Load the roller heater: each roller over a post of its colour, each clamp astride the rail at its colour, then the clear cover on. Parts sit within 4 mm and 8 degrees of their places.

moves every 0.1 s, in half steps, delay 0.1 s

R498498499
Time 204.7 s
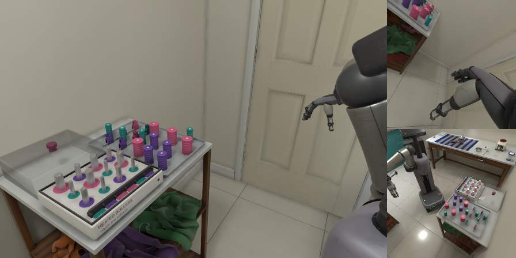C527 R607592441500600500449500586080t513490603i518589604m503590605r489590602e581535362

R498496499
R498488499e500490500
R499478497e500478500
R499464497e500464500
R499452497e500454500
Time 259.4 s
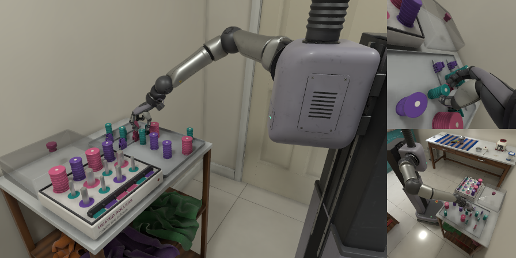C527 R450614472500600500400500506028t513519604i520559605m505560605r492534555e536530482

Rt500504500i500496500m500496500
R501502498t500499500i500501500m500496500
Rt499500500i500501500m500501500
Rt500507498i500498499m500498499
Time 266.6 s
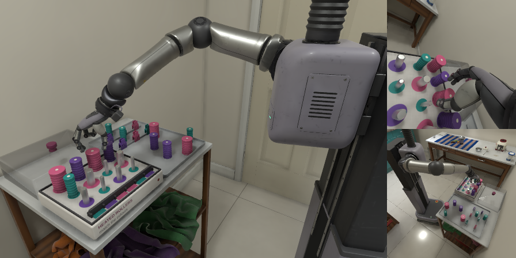C527 R430596408500600497400500490046t513510605i520568605m505568605r492534555e507522451

R559508640503514499500
R557508639503514499500e578500587
R556508641503514499500
R556510641501516498500
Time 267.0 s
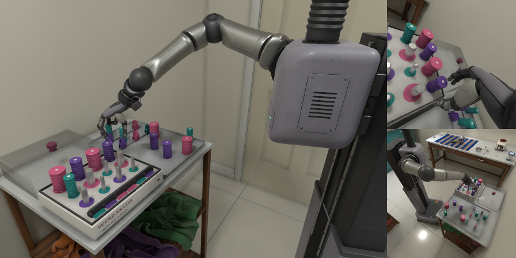C527 R439597431500600498400500498046t513510605i520568605m505568605r492534555e518520466

R556512641503516499500
R557514639503516499500
R557516639503516499500
R557518639502516501500e585522548
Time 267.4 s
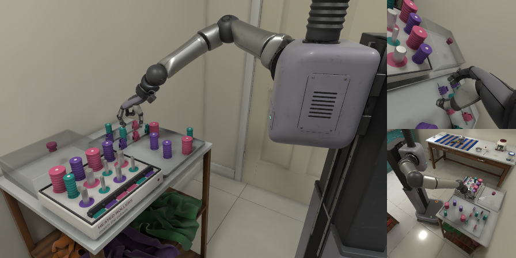C527 R448599454500600499400500507046t513510605i520568605m505568605r492534555e531521478

R555522638502516501500e582526542
R554530636503514499500e571532533
R546536618501512498500
R538540593501510498500
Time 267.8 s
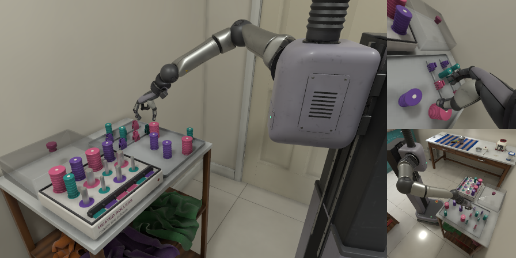C527 R456603476500600500401500515046t513510605i520568605m505568605r492534555e544525485

R524534561
R514526533
hold
hold
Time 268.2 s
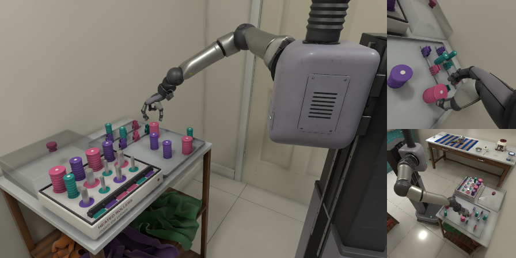C527 R460609486500600500402500519046t513510605i520568605m505568605r492534555e548528486

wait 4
R499498497
hold
hold
R499512497502502501500
R498524499
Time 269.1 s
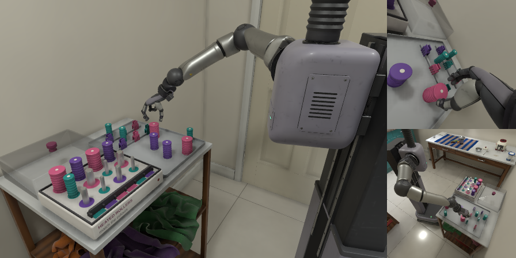C527 R460609487500600500402500519046t513510605i520568605m505568605r492534555e548528486

R499532497
R501532498t500504500i500496501m500496500
R501522498t500505500i500495501m500495500
R501514498i500495500m500495500
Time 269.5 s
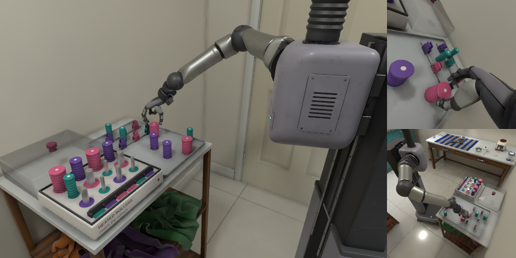C527 R460614487500600500402500520045t513510605i520568605m505568605r492534555e546530486

Rt500505500i500494500m500495500
Rt499500500m500499500
Rt500506499i500496499m500497499
Rt501514497i499494498m500495498r500500498
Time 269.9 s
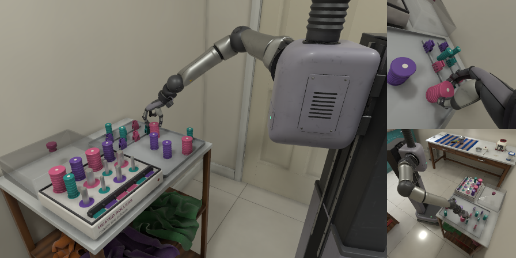C527 R460615487500600500402500520037t513513605i520562606m505563606r492534555e545530486

Rt502519496i499493498m500492498
Rr500500497
Rt501518497i499491499m500491498
Rr500500498
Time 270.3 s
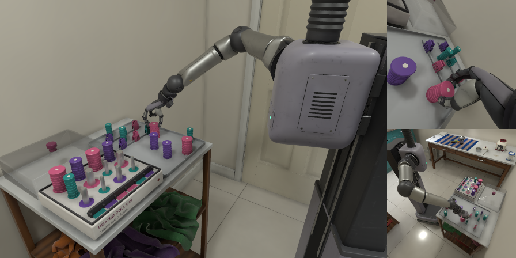C527 R460616487500600500402500520035t513515604i520562605m505563605r492534553e545530486

R501490498r500500498
R501476498
R500452496t501518496i499491498r500500498
R498426492
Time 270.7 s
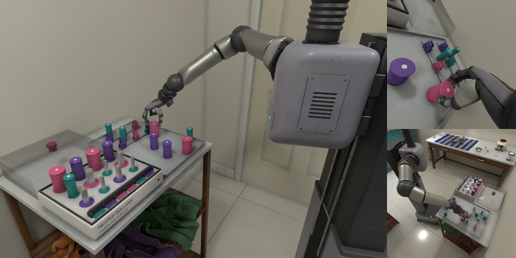C527 R460614487500600500402500520035t513515605i520562606m505563605r492534551e546530486

R491414470500496500500r500500498
R480416439500492500500
R469428406500488500500e482474491
R460438381500486500500r500501499
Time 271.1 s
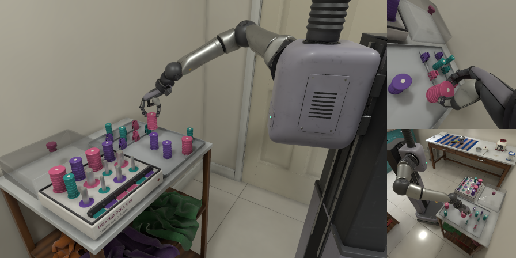C527 R458601482500600500402500517035t513515605i520561606m505563605r492534549e549526486

R455448367500484500500
R454456362500484500500
R454460362500484500500
R453462359500484500500r499501499
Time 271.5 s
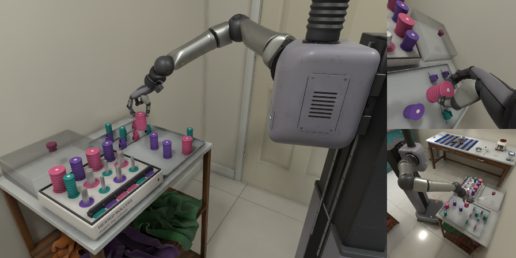C527 R451593461500600500400500509035t513515605i520562606m505563605r492535548e541521483

R454464357500482500500
R454466357499482502500e425478441
R452470356499482502500e425484437
R454472357499482502500e426488431
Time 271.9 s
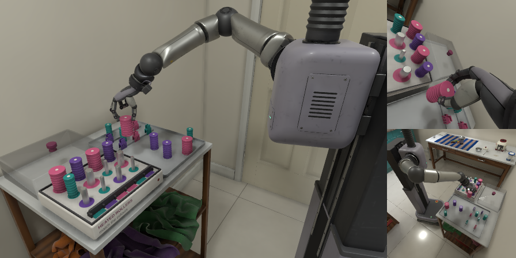C527 R443588439500600501400500499034t513515605i520562606m505563605r491536547e529515474

R452474356500482500500e425492424
R452480356500484500500e427494416
R452486356500484500500e428502409
R452496356500484500500
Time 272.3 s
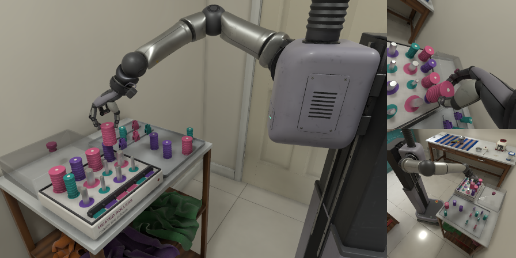C527 R435584416500600501401500490034t513515605i520562606m505563605r491536547e517514462

R459510369499484502500
R466528393499486502500
R478534427
R489530458
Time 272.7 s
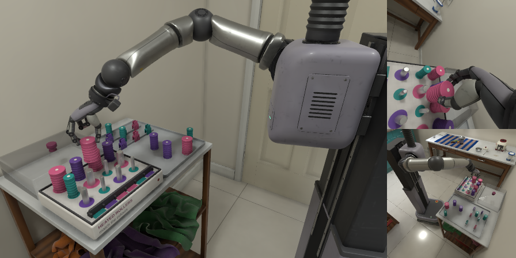C527 R429587397500600500402500482034t513515605i520562606m505563605r491536547e507516448

R495520479
hold
R502504496500498500500
hold
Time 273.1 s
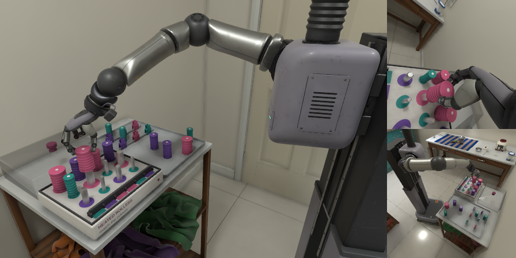C527 R427590393499600500402500481034t513515605i520562606m505563605r491536547e504519443

R503498499
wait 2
R503500499
R503504499498502499500
R503512499
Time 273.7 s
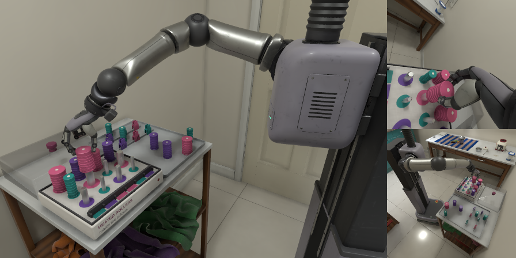C527 R428590393500600500402500480034t513515605i520562605m505563605r491536547e504519443

R503520499
R503534499
R504546497
R503554499
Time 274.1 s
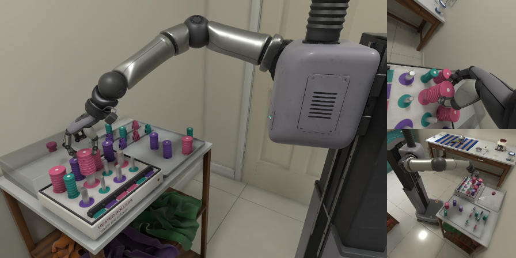C527 R428593393500600499402500481034t513515605i520562605m505563605r491536547e504521443

R501550498
R501538498
R501526498t501513497i499493498m500493498
Rt500505500i500498500m500498500
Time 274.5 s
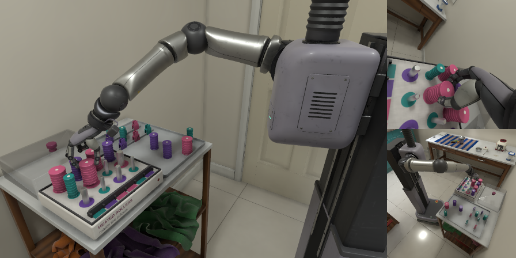C527 R428601393500600499402500481034t513515605i520562605m505563605r491536547e502525442

R503506499t500499500i500501500m500501500
Rt500498500i500502500m500502500
Rt500497500i500503500m500503500
Rt500496500i500504500m500504500
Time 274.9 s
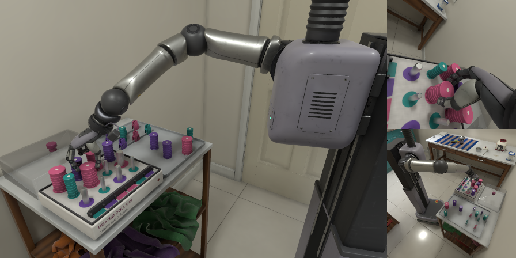C527 R428603393500600499402500481039t513512605i520563605m506564606r491536547e502526442

Rt500497500
Rt500499500i500503500r500499504
Rt500501500r501498505
Rr501498506
Rr500499505
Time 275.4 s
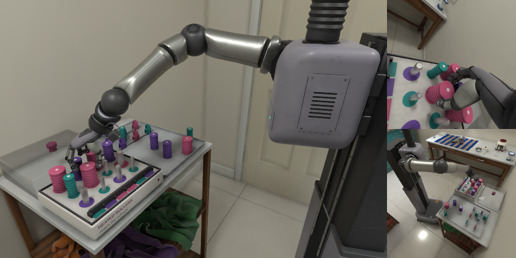C527 R428603393500600499402500481045t513510605i520568606m506568606r491534551e502526442

hold
Rr500500502
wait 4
R503500499
hold
hold
R503498499
hold
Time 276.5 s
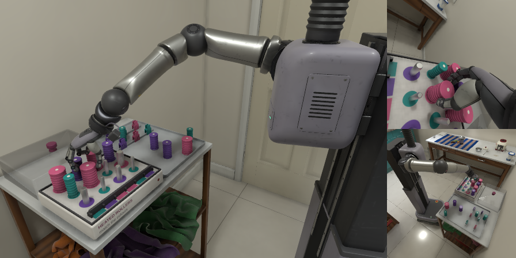C527 R428604393500600499402500481044t513511605i520568606m506568606r492534555e502526442

hold
R501484498
R501468498t500504500i500495500m500495500
R503448504t500505500
R503438515i500495500m500494500
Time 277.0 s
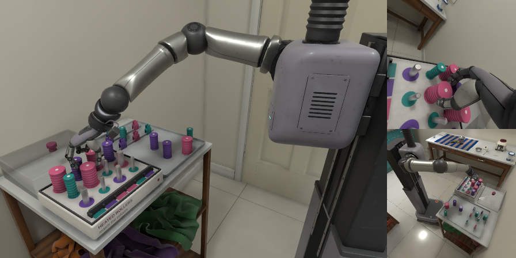C527 R428601393500600499402500481041t513512605i520566606m506566606r492534555e502525442

R503444545502506501500t499501500i500499500m500499500
R503462579500510500500t500505499i499497499m500497499
R504482611501516498500t500503500i500498500m500499500
R503496629500518500500t500505499i499496499m500496499
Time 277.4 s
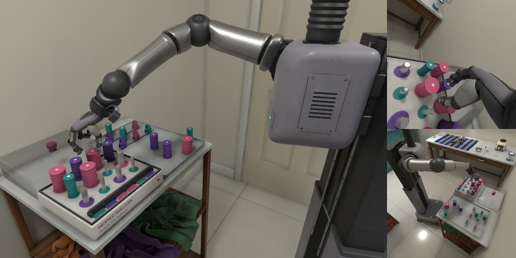C527 R428593401500600500401500484032t513516605i520562605m506562605r492534555e505520447

R505506639500518500500t499500500i500501500m499500500
R504510641500518500500i500501500m500501500
R505514643500520500500t500499500m500501500
R505514643502520501500t500499500e536518556
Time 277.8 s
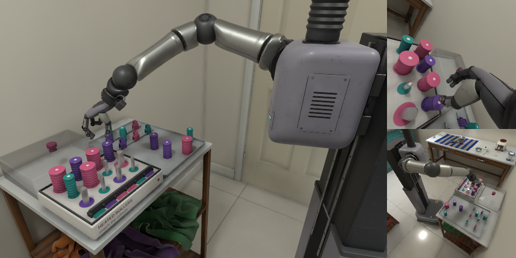C527 R428594423500600499400500494030t512518604i520561605m505561605r492534555e511519457

R505518643503520499500e538522552
R504520641502520501500e534530547
R505524639500520500500e528532540
R505528639500518500500
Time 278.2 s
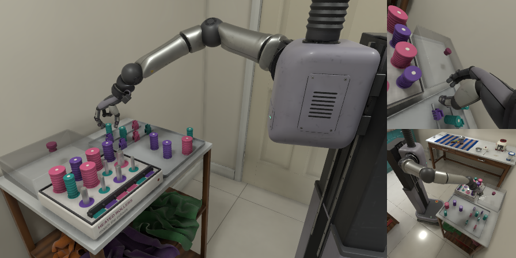C527 R429597447500600500400500505031t512518604i520562605m505561605r492534555e517523466

R505534639502518501500
R504540632502518501500
R503546608502516501500
R504546582
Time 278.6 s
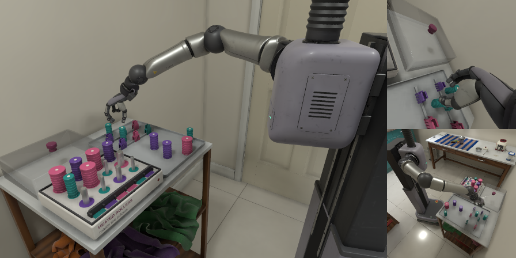C527 R429603469500600500401500515031t512517604i520562605m505561605r492534555e521529471

R502536547500506500500
R501524523
R501512507
hold
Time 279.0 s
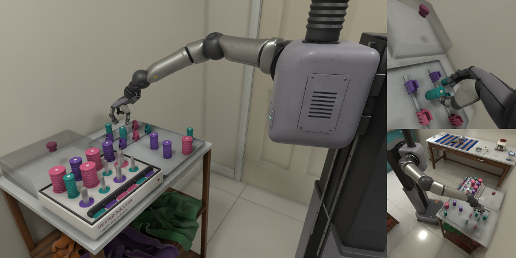C527 R429609477500600499402500519031t512517604i520562605m505561605r492534555e521534472

R501500498
hold
hold
R502510496502502501500
R502524496
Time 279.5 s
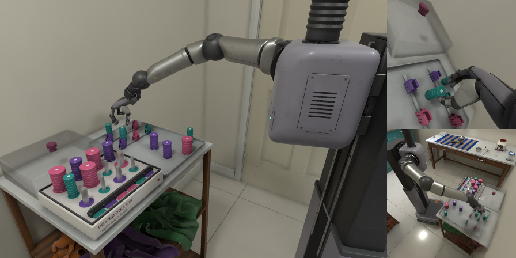C527 R429610477500600500402500519031t512517604i520562605m505561605r492534555e521535471

R502532496
R501530498503500499500t500504500i500496500m500497500
R501522498t500505500m500496500
R501514498i500496500m500496500
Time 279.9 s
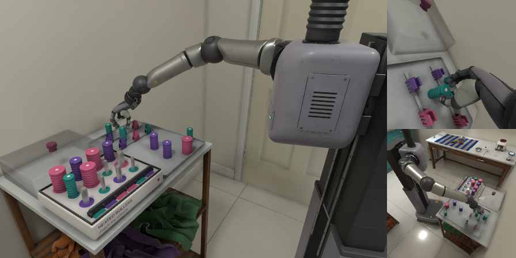C527 R429614477500600501402500520028t512519604i520560605m505560605r492534555e519537470

Rt500504500i500496500m500496500
Rt500499500i500496500m500496500
Rt501500500i499500500m500501500
Rt501507498i499498499m500498499
Rt501515496i499496498m500496498r500500498
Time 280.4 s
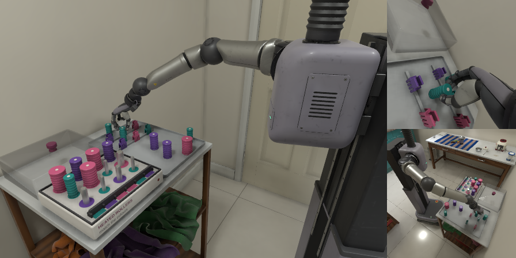C527 R429616477500600501402500520023t512520605i520556605m505556605r492534555e519538470

Rt501518495i500493498m500493497
Ri500492498r500500497
Rt501514496m499493498
R502490496t501514496r500500498
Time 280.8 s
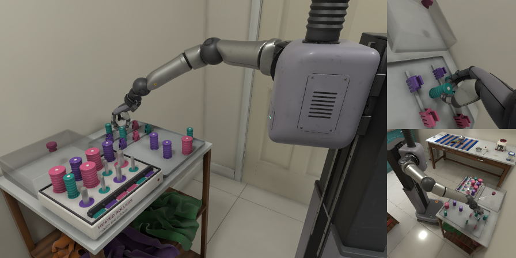C527 R429616477500600501402500520020t513524604i520557605m506556604r492534553e519538470

R502476496r500500498
R503448495r500500498
R502416488
R505396466500496500500i498492498r500500498
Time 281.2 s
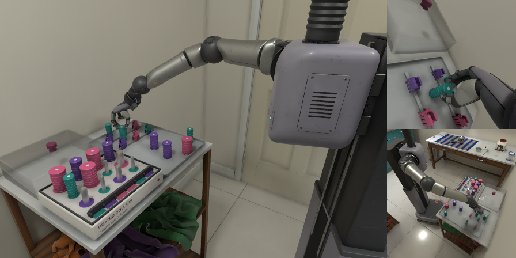C527 R429613477500600501402500520020t513524604i521556605m504556605r492534551e519536470

R506392438500490500500
R509406407500484500500
R512426384500482500500r500501499
R514446369500480500500
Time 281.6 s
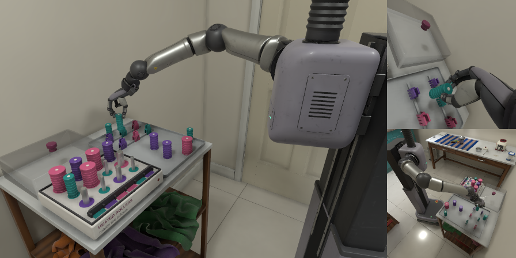C527 R430597469500600501401500515020t513524604i520557605m504555605r492534549e523526472

R516458361500478500500
R515464358500478500500
R513468357500478500500r500501499
R513470357500478500500
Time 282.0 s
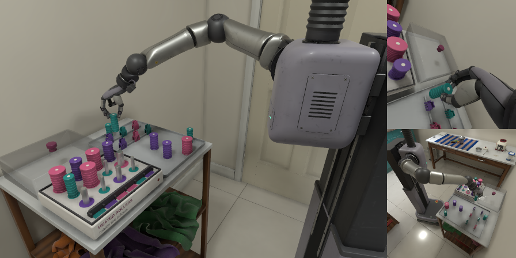C527 R432589448500600501400500504020t513524604i520557605m504555605r492535548e522519470

R514474355500476500500
R514482355500476500500
R514492355500476500500
R513506371498480499500
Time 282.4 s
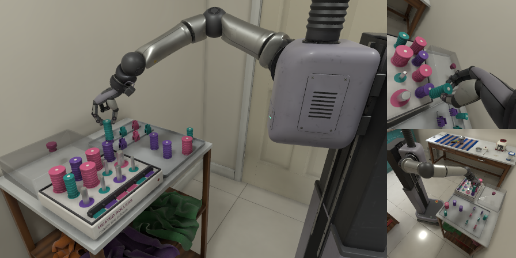C527 R434585426499600501400500491020t513524604i520557605m504555605r492536547e518515464

R511522399498484499500
R507530431
R505528462500494500500
R503518481
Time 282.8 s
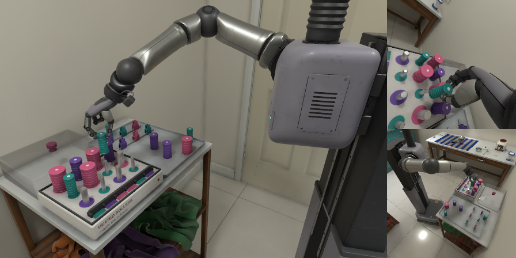C527 R435588408500600501402500482020t513524604i520557605m504555605r492536547e512514456

hold
hold
hold
hold
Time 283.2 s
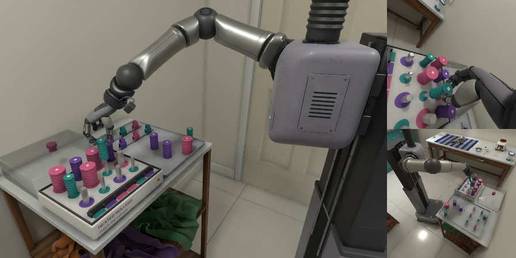C527 R435590406500600501402500480020t513524604i520557605m504555605r492536547e511515455

R504500497499500502500t500514496m501493497
R505502496
R505504496
R502508496
R502514496
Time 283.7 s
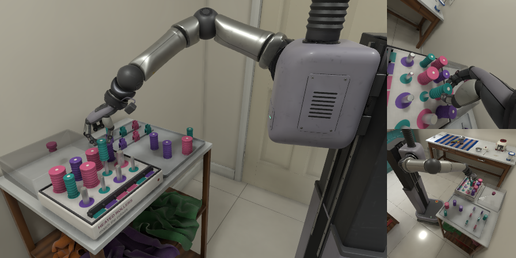C527 R436591406499600500402499480020t512523604i520556605m506555605r492536547e511516455

R501520498
R501534498
R501546498e489532499
R501552498
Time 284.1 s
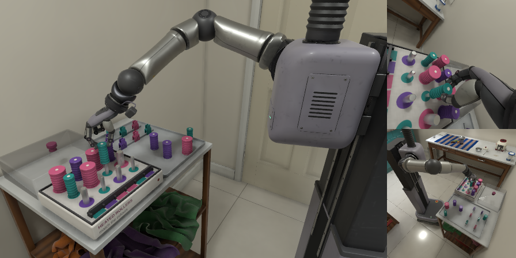C527 R436594405499600500402499480020t512523604i520556605m506555605r492536547e510517455

R502552496
R501538498
R503526499t501511497i499494499m499495498
Rt500504499i500498499m500498499
